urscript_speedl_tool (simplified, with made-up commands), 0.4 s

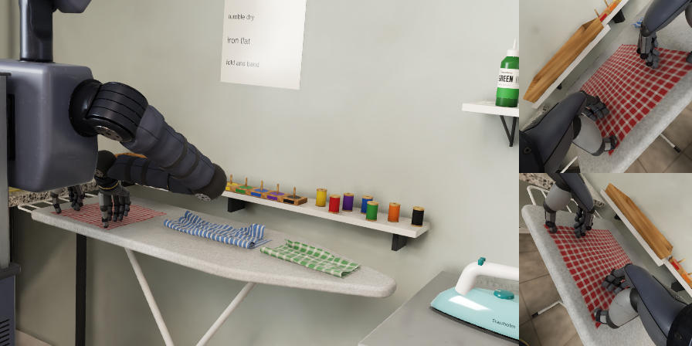R -408 508 1742, 0 100 5, 4 -5 100, 43, tips 15 19 124, 21 76 125, 4 76 125, -12 77 122, -27 79 109. L -558 508 1846, 3 100 3, -74 5 -68, 44, tips 14 -18 124, 21 -76 125, 4 -77 126, -13 -77 122, -28 -79 109. Base. Camera 1403, 1 19 98, 100 -7 0

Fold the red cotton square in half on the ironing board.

right: speedl(in_tool([0.003, 0.003, 0.000, -0.01, 0.00, 0.01]), a=5)
right: rq_move(217)
right: set_thumb([0.004, 0.056, -0.011])
right: set_index([0.000, -0.029, -0.003])
right: set_middle([0.000, -0.018, -0.003])
right: set_ring([0.000, -0.011, 0.000])
right: set_little([0.000, -0.014, 0.000])
left: speedl(in_tool([0.000, 0.000, 0.000, 0.02, 0.00, 0.02]), a=5)
left: rq_move(221)
left: set_thumb([0.003, -0.059, -0.012])
left: set_index([0.000, 0.030, -0.005])
left: set_middle([0.000, 0.018, -0.003])
left: set_ring([0.000, 0.012, 0.000])
left: set_little([0.000, 0.013, 0.000])
set_base([0.000, 0.000, 0.000])
